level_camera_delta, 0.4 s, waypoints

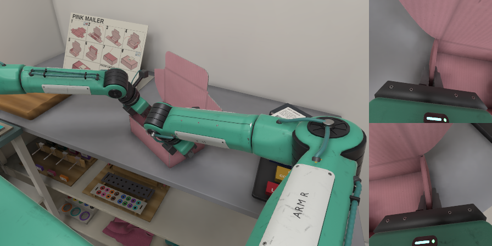R 36 553 560, 39 86 32, 65 0 -76, 9. L -107 536 733, 42 83 37, 65 1 -76, 8. Base. Camera 1423, 3 61 79, 100 -4 0

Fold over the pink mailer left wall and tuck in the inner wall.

R502508502503501496492 L499528502499500501499 B500500500
